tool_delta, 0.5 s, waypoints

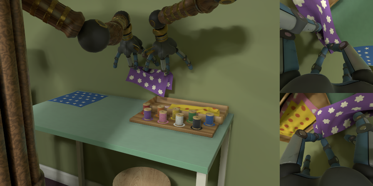R 146 236 1342, 23 86 46, 22 -51 83, 0, tips 0 -31 175, 116 0 177, 0 -13 172, -115 0 177. L -22 237 1430, 23 86 46, -21 50 -84, 0, tips 0 16 178, 121 0 174, 1 -4 180, -122 0 175. Base. Camera 1232, 0 27 96, 100 0 0

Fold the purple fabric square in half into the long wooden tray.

R399494512498500501500t500504498i500500499m501494495r500500500 L601507512502501501499t500496498i500500500m500507496r500500500 B500500500
